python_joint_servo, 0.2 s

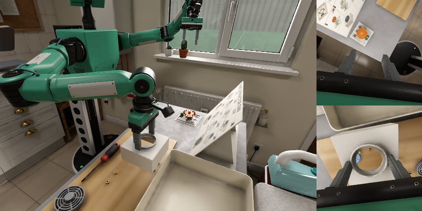R joints 78 62 -72 82 -97 96 28, 636 -494 167, 1 1 -100, -15 -99 -1, 77. L joints 100 21 -67 72 -79 99 -23, 673 52 433, 6 -36 -93, -98 -19 1, 56. Torso joints 665. Base. Camera 810 -886 525, -28 84 -47, 94 33 3
right.servo_j([1.360, 1.076, -1.252, 1.425, -1.687, 1.669, 0.480])
right.gripper.move(0.077)
left.servo_j([1.754, 0.369, -1.165, 1.252, -1.378, 1.724, -0.402])
left.gripper.move(0.056)
torso.move(0.665)
base.move(0.000, 0.000, 0.000)

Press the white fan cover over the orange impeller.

right.servo_j([1.375, 1.008, -1.268, 1.459, -1.689, 1.677, 0.590])
right.gripper.move(0.067)
